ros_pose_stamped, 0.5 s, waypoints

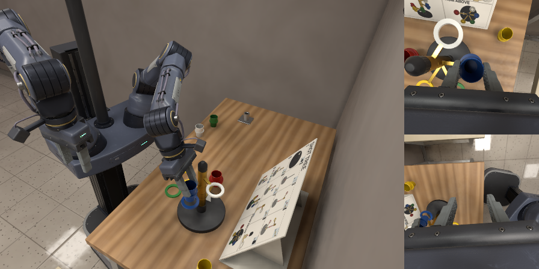R 422 -300 359, -1 0 -100, -97 -26 0, 54. L 598 -83 220, 35 11 -93, 27 -96 -1, 38. Base. Camera 956 -454 816, -51 60 -61, 75 66 2
right_pose: {position: {x: 0.4224, y: -0.3001, z: 0.3588}, orientation: {x: 0.792, y: -0.610, z: -0.003, w: 0.001}}
right_gripper: {position: 0.0536}
left_pose: {position: {x: 0.5978, y: -0.0827, z: 0.2204}, orientation: {x: -0.973, y: -0.135, z: -0.185, w: 0.028}}
left_gripper: {position: 0.0385}
base: {forward: 0.0000, left: 0.0000, turn_left: 0.000}

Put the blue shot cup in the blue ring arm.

right_pose: {position: {x: 0.4223, y: -0.3000, z: 0.3589}, orientation: {x: 0.792, y: -0.610, z: -0.002, w: 0.001}}
left_pose: {position: {x: 0.5982, y: -0.0825, z: 0.1946}, orientation: {x: -0.973, y: -0.135, z: -0.185, w: 0.028}}
left_gripper: {position: 0.0306}
base: {forward: 0.0001, left: 0.0002, turn_left: 0.000}
